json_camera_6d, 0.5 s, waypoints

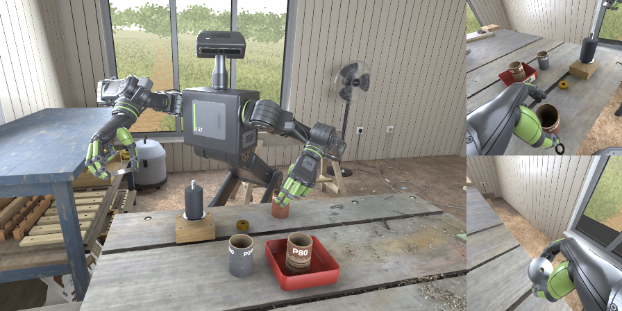R -260 34 622, 33 94 -5, -72 21 -67, 50, tips 15 13 124, 24 78 125, 7 78 125, -10 43 56, -22 42 51. L 146 116 810, -47 79 39, 24 -32 92, 76, tips 15 -2 124, 24 -92 125, 6 -92 125, -10 -40 66, -21 -39 59. Base. Camera 441, 2 -95 -33
{"right": {"position": [-0.260, 0.034, 0.622], "rotation": [0.619, -0.252, -0.744, -0.715, 0.211, -0.666], "gripper": 0.050, "thumb": [0.015, 0.013, 0.124], "index": [0.024, 0.078, 0.125], "middle": [0.007, 0.078, 0.125], "ring": [-0.010, 0.043, 0.056], "little": [-0.022, 0.042, 0.051]}, "left": {"position": [0.146, 0.116, 0.810], "rotation": [-0.852, -0.522, 0.043, 0.240, -0.316, 0.918], "gripper": 0.076, "thumb": [0.015, -0.002, 0.124], "index": [0.024, -0.092, 0.125], "middle": [0.006, -0.092, 0.125], "ring": [-0.010, -0.040, 0.066], "little": [-0.021, -0.039, 0.059]}, "base": [0.000, 0.000, 0.000]}

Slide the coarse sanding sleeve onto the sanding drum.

{"right": {"position": [-0.260, 0.033, 0.622], "rotation": [0.618, -0.252, -0.744, -0.715, 0.212, -0.666], "gripper": 0.035, "thumb": [0.016, 0.032, 0.121], "index": [0.023, 0.069, 0.124], "middle": [0.007, 0.070, 0.123], "ring": [-0.011, 0.042, 0.056], "little": [-0.021, 0.042, 0.051]}, "left": {"position": [0.146, 0.127, 0.814], "rotation": [-0.853, -0.520, 0.042, 0.238, -0.315, 0.919], "gripper": 0.074, "thumb": [0.015, -0.004, 0.124], "index": [0.024, -0.090, 0.125], "middle": [0.006, -0.090, 0.125], "ring": [-0.010, -0.040, 0.065], "little": [-0.021, -0.039, 0.060]}, "base": [0.000, 0.000, 0.000]}
